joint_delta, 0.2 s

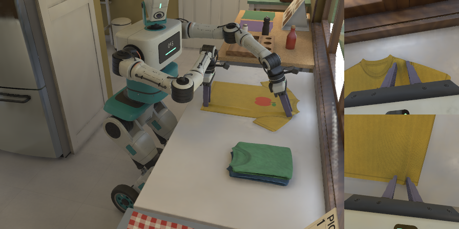R joints 82 11 -82 111 85 -98 87, 332 14 775, 0 0 -100, 19 -98 0, 33. L joints 95 4 -108 45 -93 67 -125, 706 88 778, 40 7 -91, 19 -98 0, 33. Torso joints 203. Base. Camera 888 -1305 1601, -42 74 -53, 88 48 -3

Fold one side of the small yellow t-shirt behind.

R496500497496498503497499 L495498499495501498497499 B500500500
